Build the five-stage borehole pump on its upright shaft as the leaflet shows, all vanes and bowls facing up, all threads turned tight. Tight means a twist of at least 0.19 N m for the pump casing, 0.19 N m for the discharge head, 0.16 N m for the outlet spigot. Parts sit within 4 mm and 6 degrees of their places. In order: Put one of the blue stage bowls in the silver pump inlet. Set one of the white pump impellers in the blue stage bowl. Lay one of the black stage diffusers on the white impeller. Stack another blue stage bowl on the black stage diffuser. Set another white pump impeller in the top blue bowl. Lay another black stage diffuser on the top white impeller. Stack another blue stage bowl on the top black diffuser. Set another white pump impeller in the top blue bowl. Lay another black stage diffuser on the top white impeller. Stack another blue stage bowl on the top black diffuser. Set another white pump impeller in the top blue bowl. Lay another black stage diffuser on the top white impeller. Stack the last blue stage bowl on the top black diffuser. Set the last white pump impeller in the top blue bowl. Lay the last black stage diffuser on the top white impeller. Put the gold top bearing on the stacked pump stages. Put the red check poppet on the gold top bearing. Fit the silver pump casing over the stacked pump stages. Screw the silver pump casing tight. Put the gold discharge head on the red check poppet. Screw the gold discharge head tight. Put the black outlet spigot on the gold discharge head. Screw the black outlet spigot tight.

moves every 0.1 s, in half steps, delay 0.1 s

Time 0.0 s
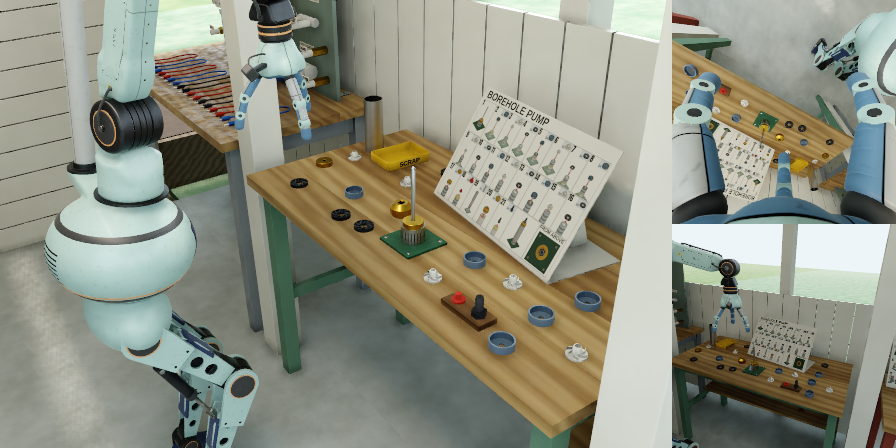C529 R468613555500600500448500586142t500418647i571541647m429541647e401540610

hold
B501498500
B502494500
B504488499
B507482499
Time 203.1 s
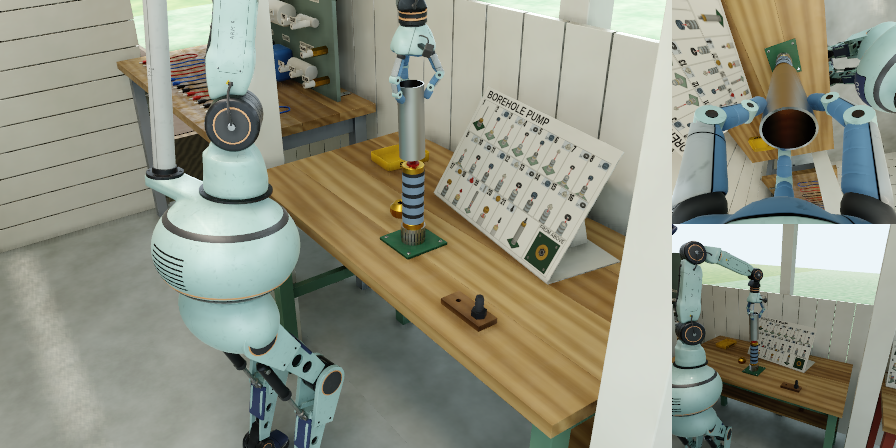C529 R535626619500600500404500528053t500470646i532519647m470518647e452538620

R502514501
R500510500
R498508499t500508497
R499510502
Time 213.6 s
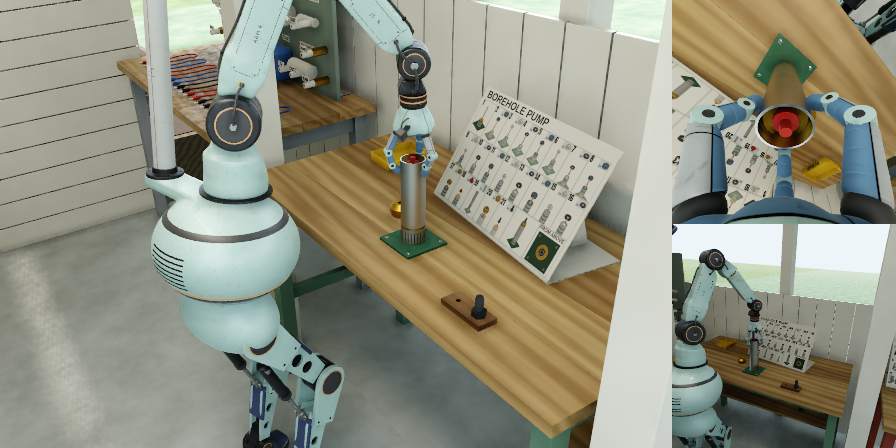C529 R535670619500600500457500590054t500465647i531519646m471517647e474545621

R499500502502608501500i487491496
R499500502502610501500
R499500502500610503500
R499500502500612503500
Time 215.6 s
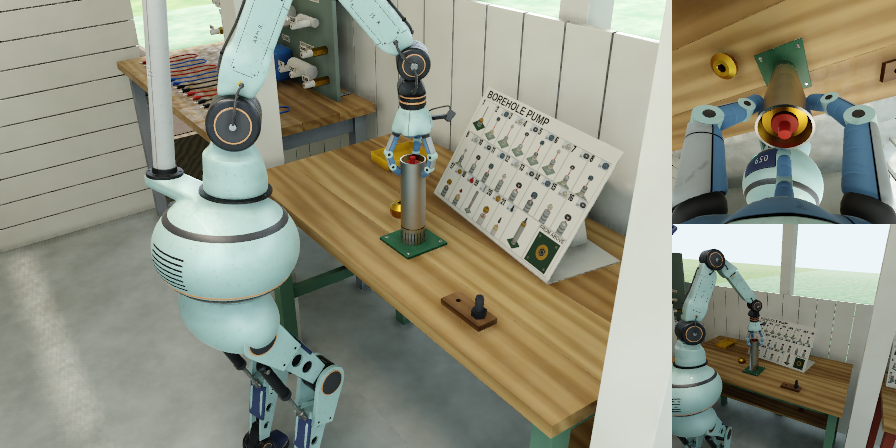C529 R534670620499600500451500413054t500466647i532518646m471517646e474545621

R503500500500610500500
R503500500500608500500
R503500500500602500500
R503500500500564500500
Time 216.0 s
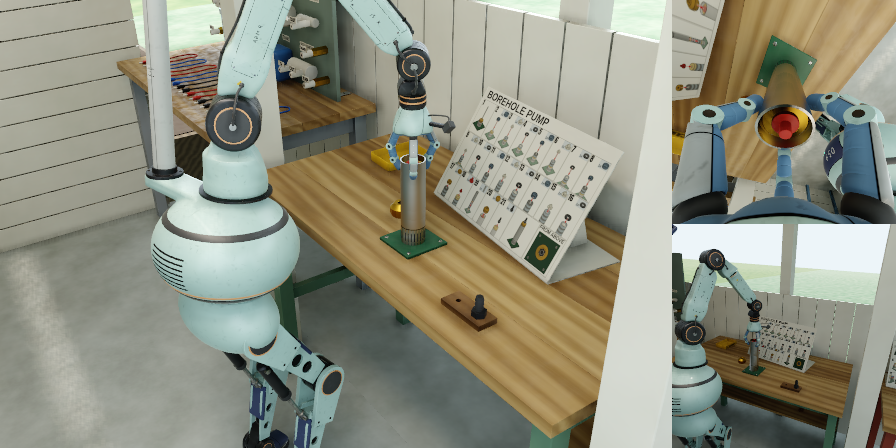C529 R535670620500600501406500467054t500466647i532518646m471517646e474545621

R501500498500522500500
hold
hold
Rt500507499i494494499m507495498
R501498498500494500500t500499500i499500500m501500500
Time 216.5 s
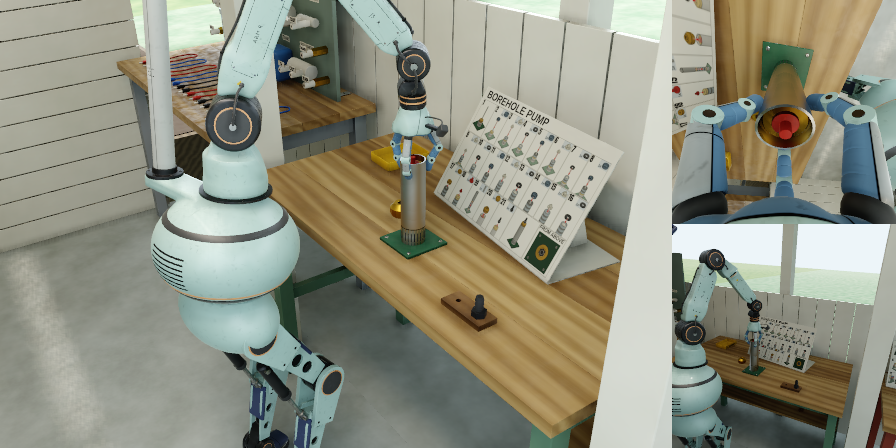C529 R535670620500600501401500485054t500466647i532518646m471517646e474545621

R501500498500492500500t500498500i502501500m498501500
R501500498500486500500t500496500i504502500m497502500
R500500500500450500500t500494500i506502500m494503500
R500500500498412499500i504502500m494503500
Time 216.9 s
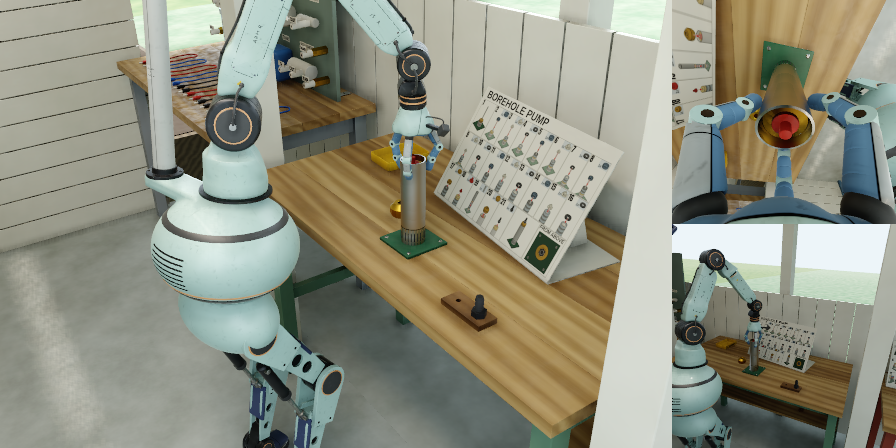C529 R535670620500600500402500480059t500463647i533520646m468518647e474545621

R500500500498396499500t500497500i501500500m496502500
R500500500500392500500m499501500
R500500500500388500500
R500500500500390500500
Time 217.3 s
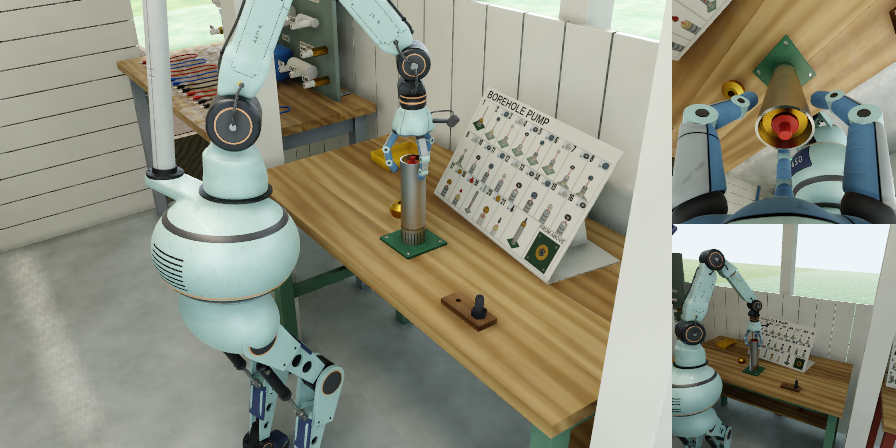C529 R535670620500600500441500420068t500458647i537521646m464521647e474545621

R500500500500390500500
R500500500500390500500
R500500500501390498500
R500500500501390498500
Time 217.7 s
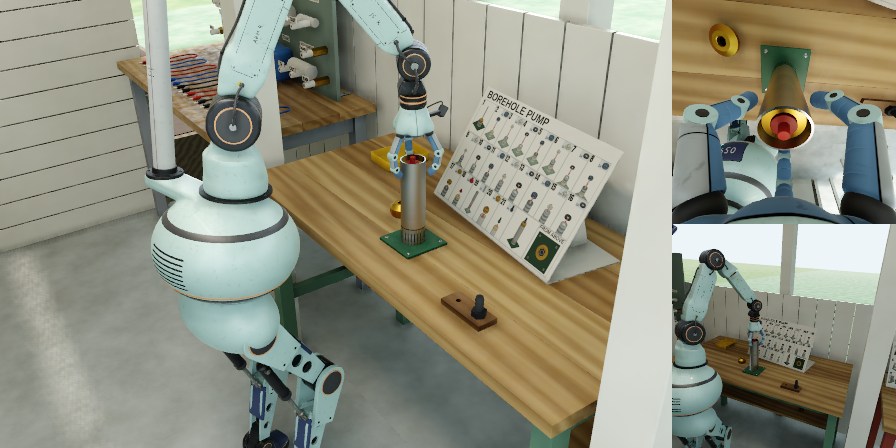C529 R535670620500600500518500402068t500458647i536521647m464521647e474545621

R498500499500390500500
R498500499500392500500
R500500500500390500500
R500500500500388500500
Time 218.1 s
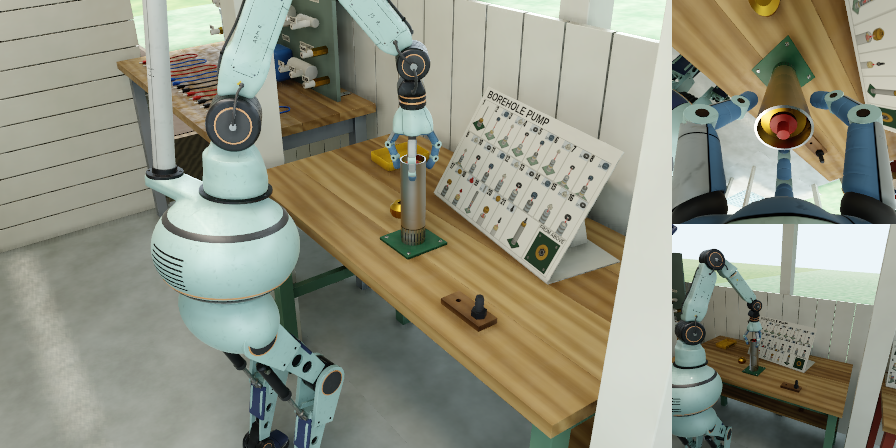C529 R535670619500600500584500446068t500458647i536521647m464521647e474545621

R500500500500388500500
R500500500500390500500
R500500500498390499500
R502500501498390499500
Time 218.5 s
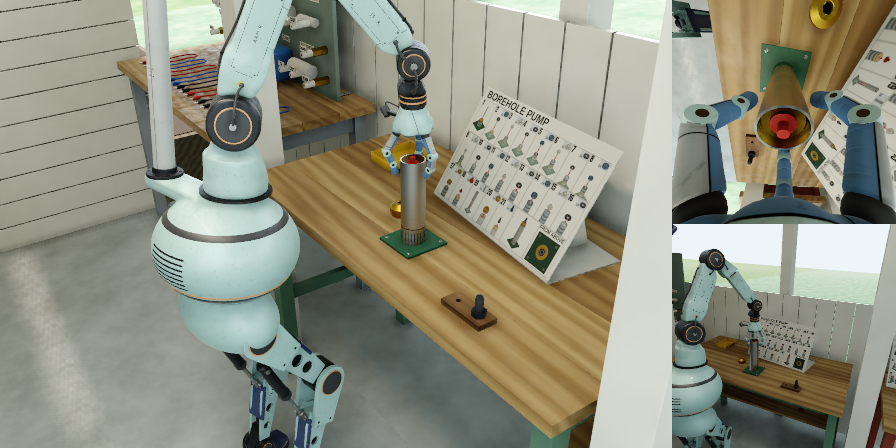C529 R535670619500600500594500535068t500458647i536521647m464521647e474545621

R500500500500390500500
R500500500500388500500
R500500500500390500500
R500500500500390500500
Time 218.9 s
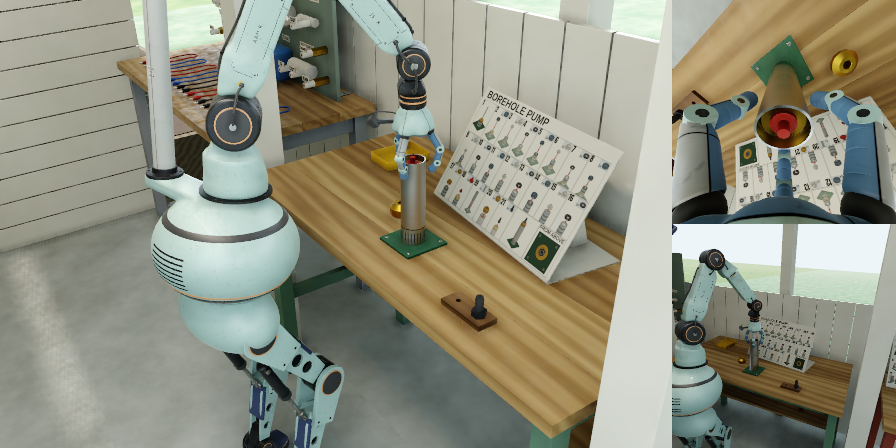C529 R535670619500600500547500588068t500458647i536521647m464521647e474545621

R500500500500390500500
R500500500501390498500
R500500500501392498500
R500500500498390499500
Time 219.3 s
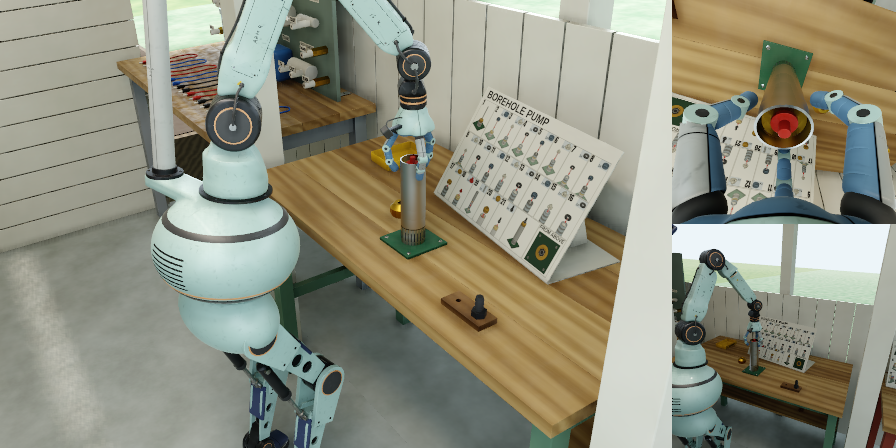C529 R535670620500600500467499595068t500458647i536521647m464521647e474545621

R500500500498390499500
R500500500500398500500
R500500500500438500500
R500500500500476500500
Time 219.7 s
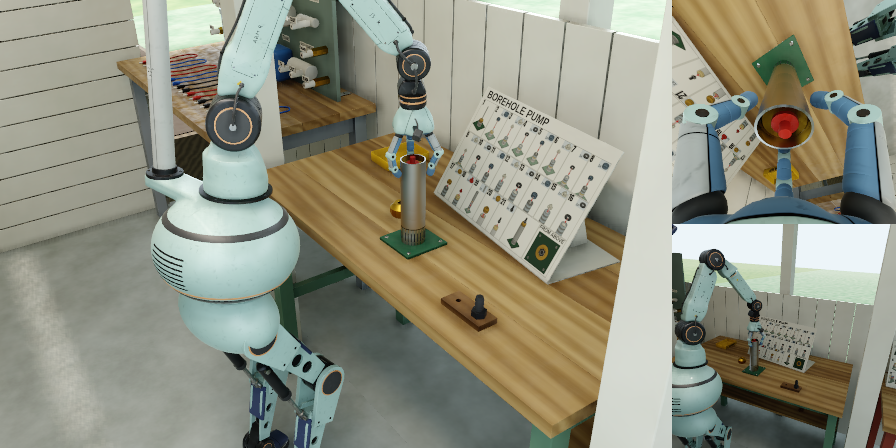C529 R535670619500600500410500543068t500458647i536521647m464521647e474545621

hold
hold
R500500500500502500500t500506500i496498500m505497500
R500500500500504500500
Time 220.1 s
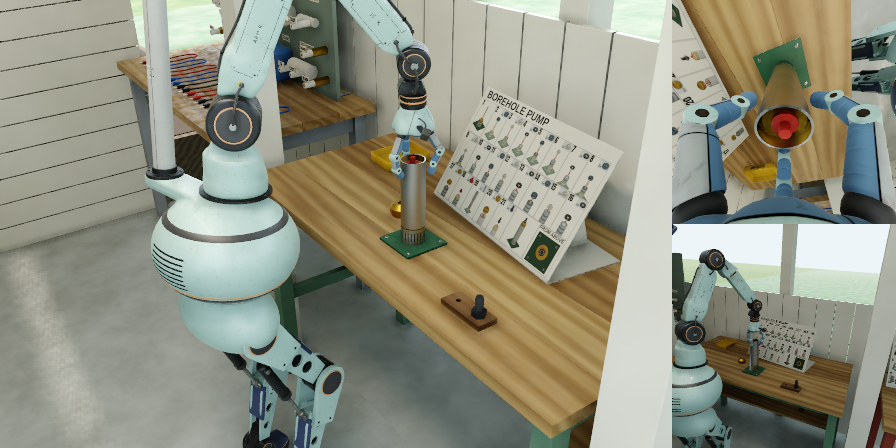C529 R535670619500600500406500533068t500458647i536521647m464521647e474545621

R500500500500506500500t500506500i496498500
R500500500500506500500t500506500i496498500m505497500
R500500500500506500500t500501500i496498500m505497500
R500500500500512500500t500502499i499499500m501499499
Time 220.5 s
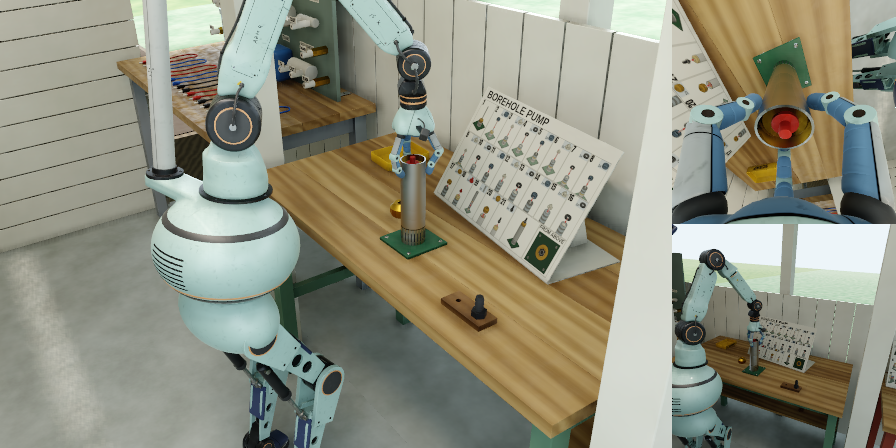C529 R535670619500600500407500536057t500464647i532519647m468519647e474545621

R500500500500548500500t500506498i494497498m506496498
R500500500500588500500t500511497i488494497m511493496
R500500500500606500500t500514496i485493495m514491495
R500500500500610500500t500513496m514491495
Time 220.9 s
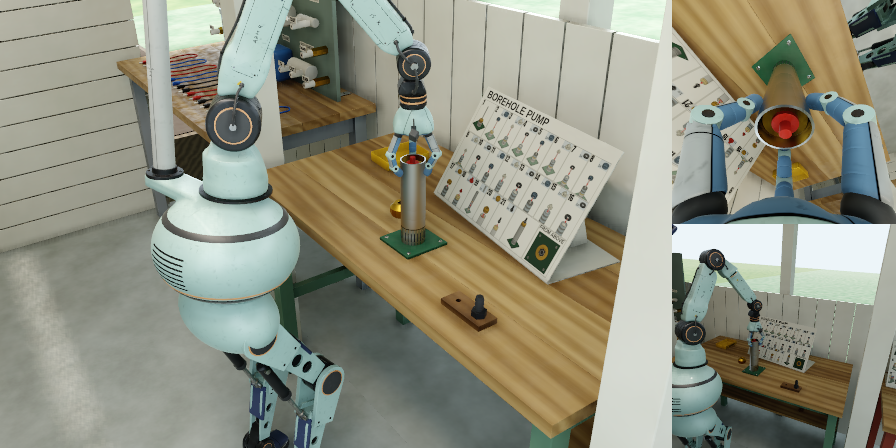C529 R535670619500600500425500566055t500465647i532517646m470518647e474545621

R499500502500610500500
R499500502500612500500
R499500502502610501500
R499500502502608501500
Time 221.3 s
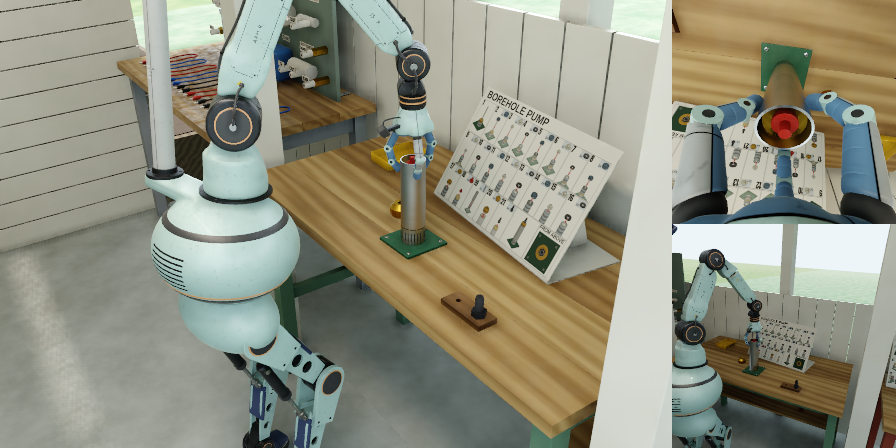C529 R535670619500600500498500600054t500465647i531517646m470518646e474545621

R500500500502608501500
R500500503500610500500
R500500503500610500500
R500500503502608501500
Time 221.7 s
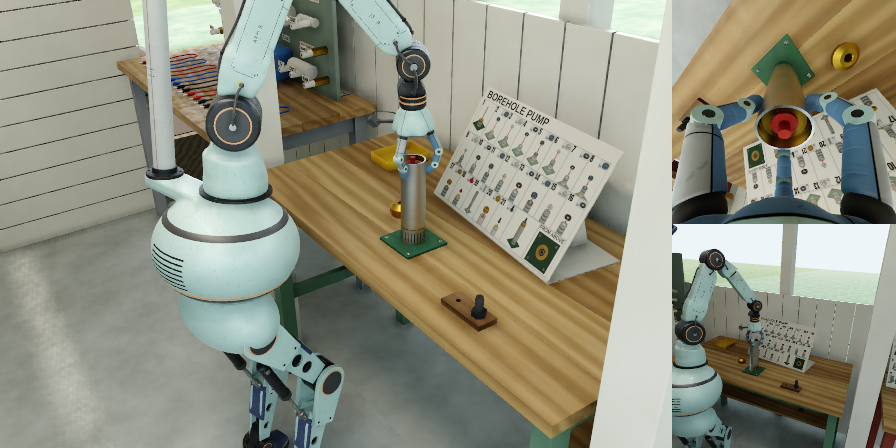C529 R535670619500600500571500570054t500465647i531517646m470518646e474545621

R502500501502610501500
R502500501500610500500
R502500501500610500500
R502500501502610501500
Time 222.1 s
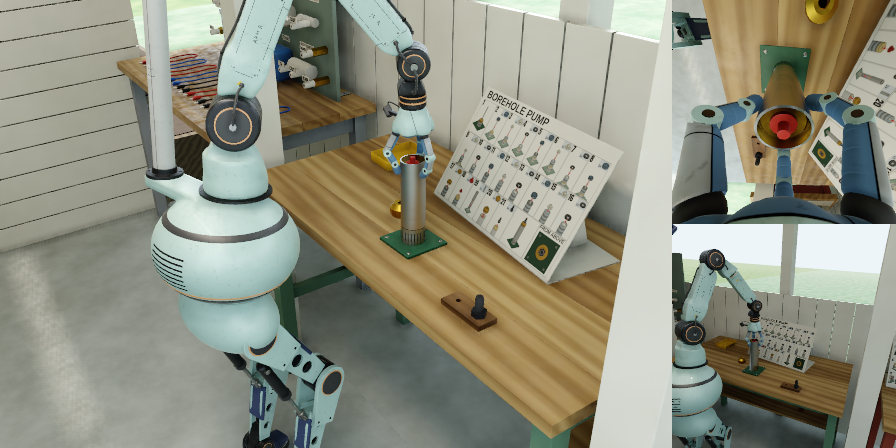C529 R535670619500600500600500497054t500465647i531517646m469517646e474545621

R502500501502608501500
R502500501500610500500
R502500501500612500500
R502500501500610500500
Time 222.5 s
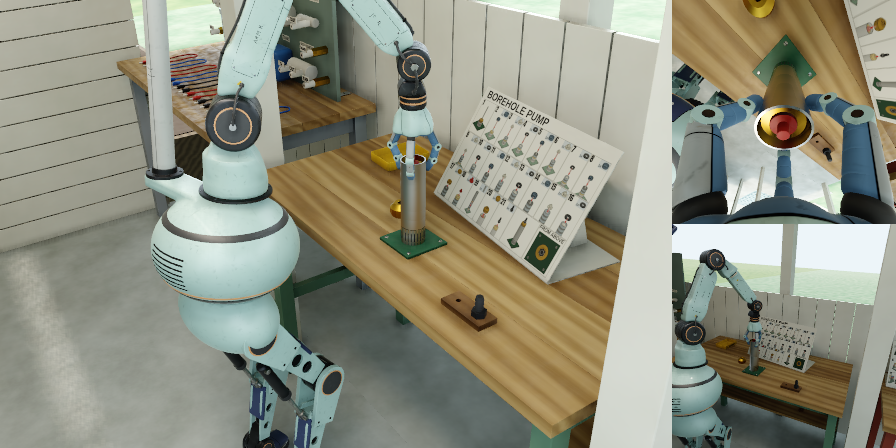C529 R535670619500600500566500425054t500465646i531517646m469517646e474545621

R502500501500610500500
R502500501500610500500
R500500500500610500500
R500500500500612500500
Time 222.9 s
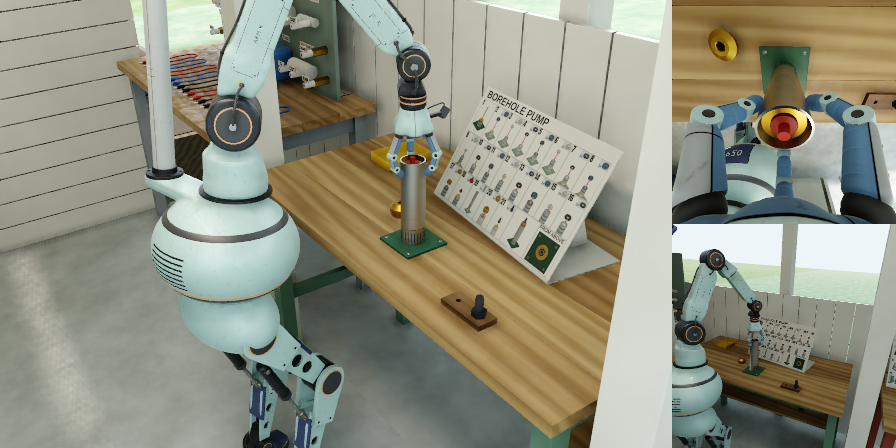C529 R535670620500600500490500400054t500466646i531518646m469518646e474545621

R500500500500610500500
R500500500500610500500
R500500500500610500500
R500500500500602500500
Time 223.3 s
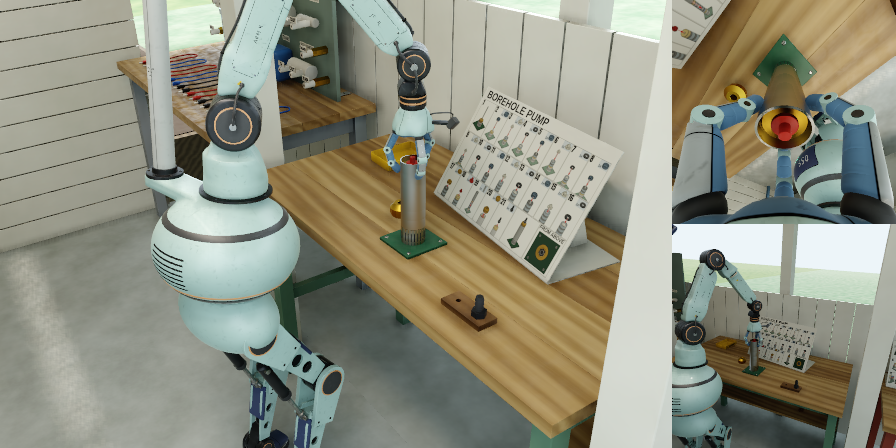C529 R535670620500600500414500448054t500466646i531518646m470518646e474545621

R500500500500562500500
R500500500500524500500
hold
hold
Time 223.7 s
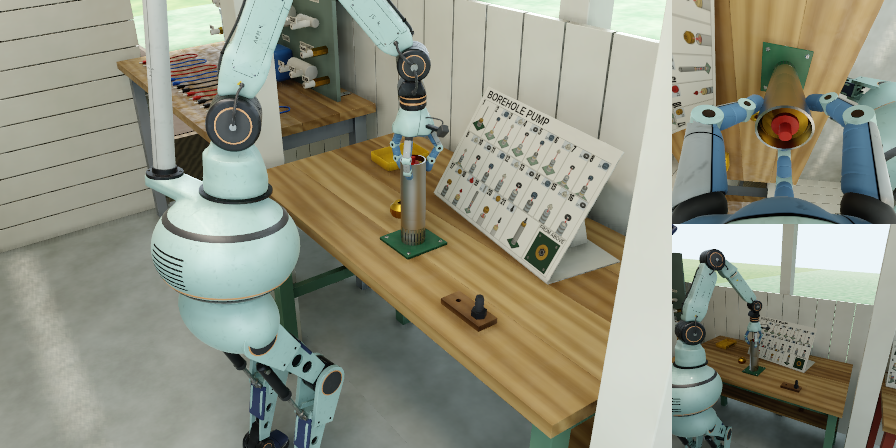C529 R535670619500600500401500485054t500466646i531518646m470518646e474545621

R500500500500498500500t500509498i489495497m511493497
R500500500500496500500t500503499i496498499m504498499
R500500500500494500500t500499500i501500500m499501500
R500500500500488500500t500497500i503501500m497502500
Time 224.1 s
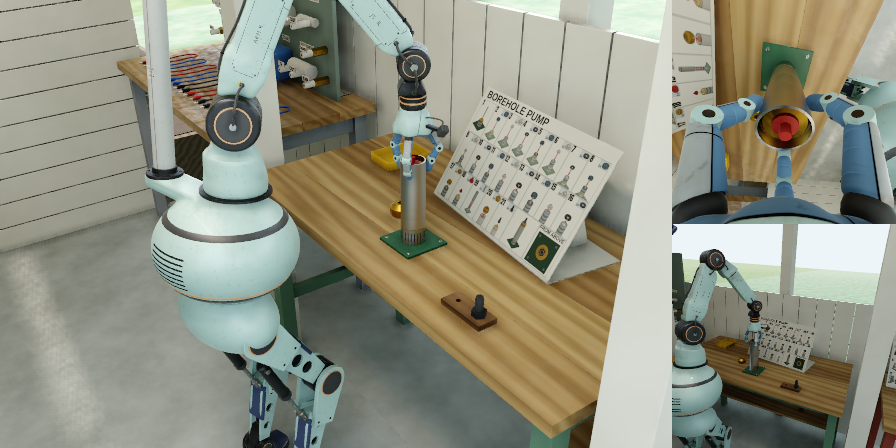C529 R535670619500600500401500483055t500465647i531518646m469518646e474545621

R500500500500454500500t500495500i504502500m496503500
R500500500500416500500t500494500i505503500m496503500
R500500500500400500500i503502500m497501500
R500500500501398498500t500498500m499500500
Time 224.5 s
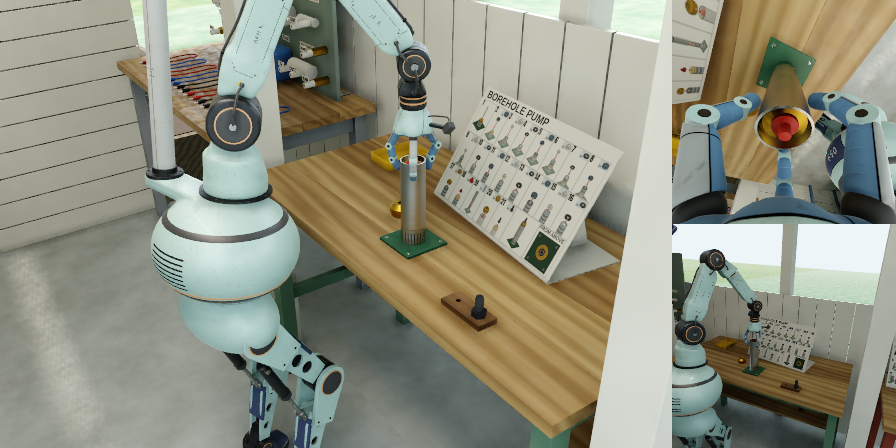C529 R535670619500600500418500443066t500459647i535521646m465521646e475545621

R500500500501398498500
R500500500498396499500
R500500500498396499500
R500500500500398500500
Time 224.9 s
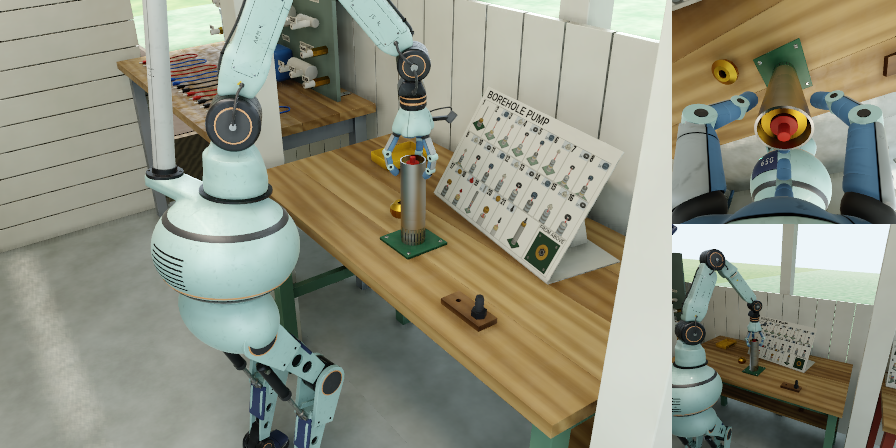C529 R535670619500600500472500404067t500458647i536521646m464521646e474545621

R500500500500398500500
R500500500500396500500
R500500500500398500500
R500500500500398500500
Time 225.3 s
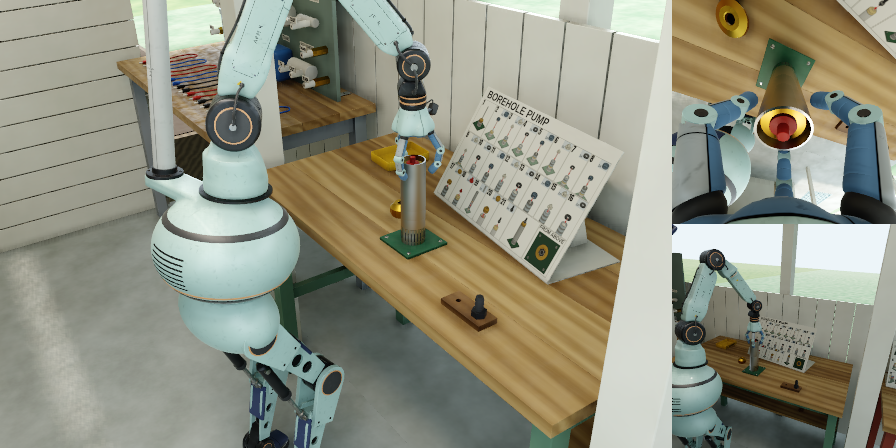C529 R535670619500600500547500412067t500458647i536521646m464521646e474545621

R500500500500396500500
R500500500500396500500
R500500500500398500500
R500500500500396500500
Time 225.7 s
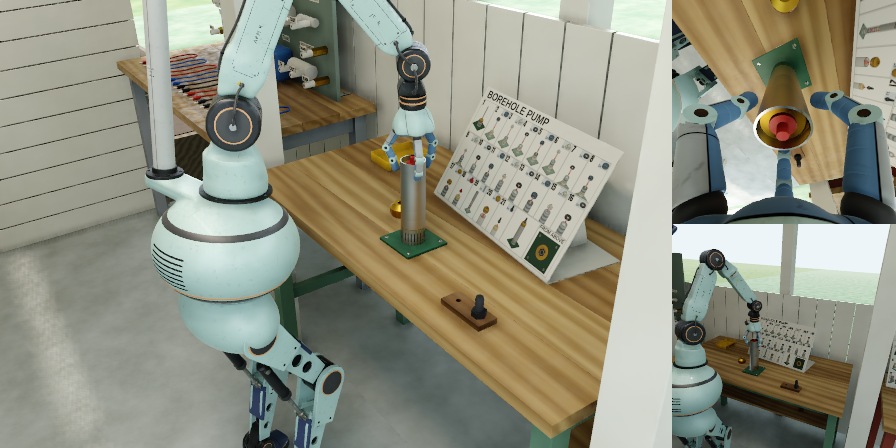C529 R535670619500600500595500469067t500458647i536521646m464521646e474545621

R500500500500398500500
R500500500500398500500
R500500500500396500500
R500500500500394500500
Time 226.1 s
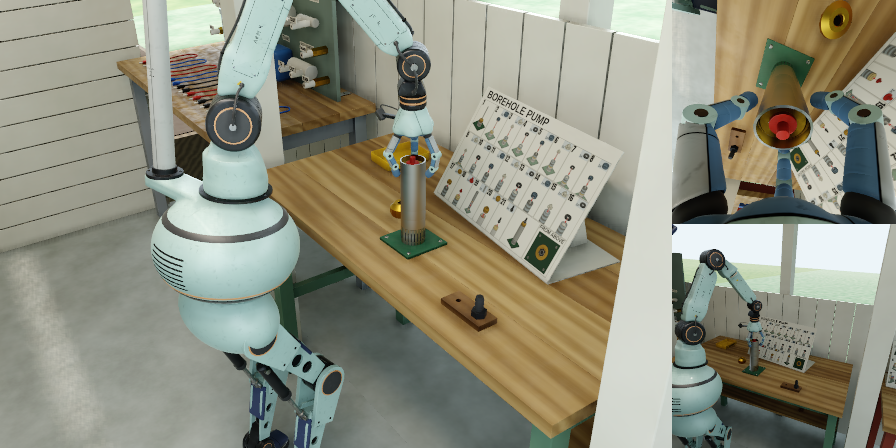C529 R535670619500600500585500553067t500458647i536521646m464521646e474545621

R500500500500396500500
R500500500500404500500
R500500500500440500500
R500500500500478500500
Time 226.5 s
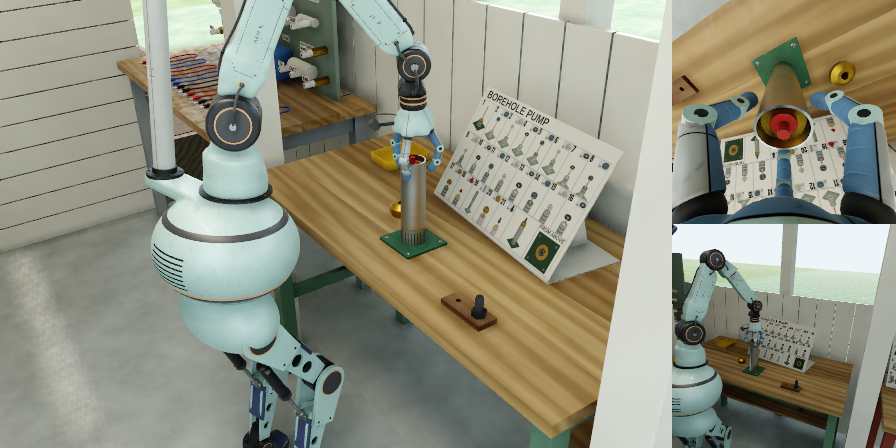C529 R535670619499600500529500596067t500458647i536521646m464521646e475545621

hold
hold
R500500500500504497500t500505500i496498500m504498500
hold
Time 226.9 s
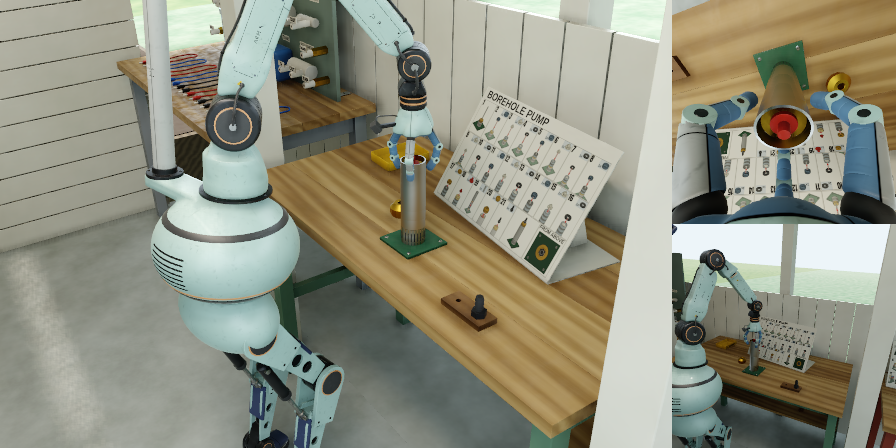C529 R535670619499600500525500597067t500458647i536521646m464521646e475545621

R500500500500506500500t500505500m504498500
R500500500t500505500i496498500m504497500
R500500500500506500500t500501500i496498500m504497500
R500500500500512500500t500499500i500499500m504497500
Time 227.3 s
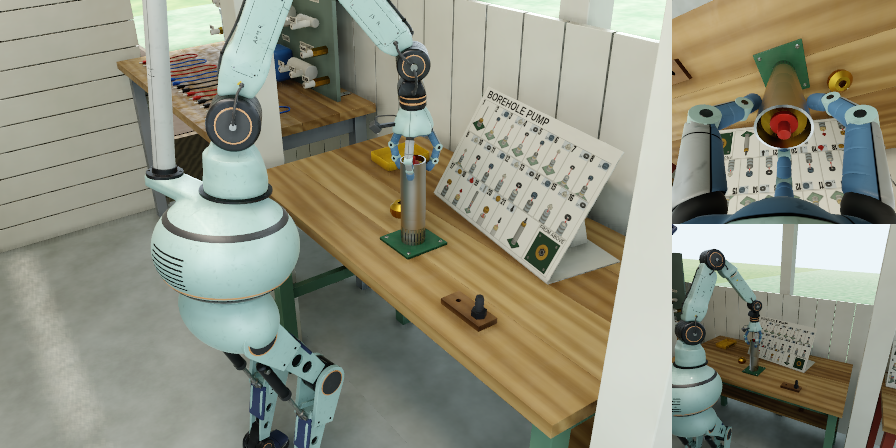C529 R535670619500600500529500596057t500464647i532519646m469518647e474545621

R500500500500544500500t500505499i495497499m505497499
R500500500502580501500t500513496i486492496m513492495
R500500500502596501500t500520494i477488492m521487491
R500500500499600502500t500521493i477487491m522486490
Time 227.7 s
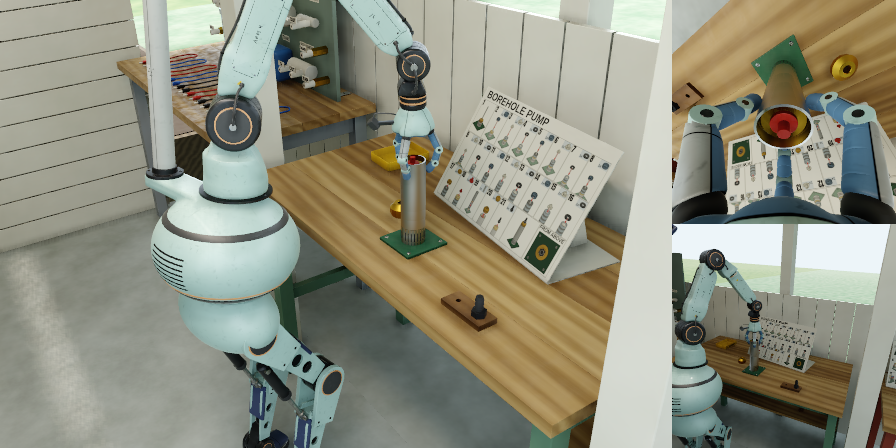C529 R535670619500600500557500582055t500464647i531518646m470518647e474545621

R499500502499598502500
R499500502500600500500
R500500500500598500500i479486491
R500500500500600500500
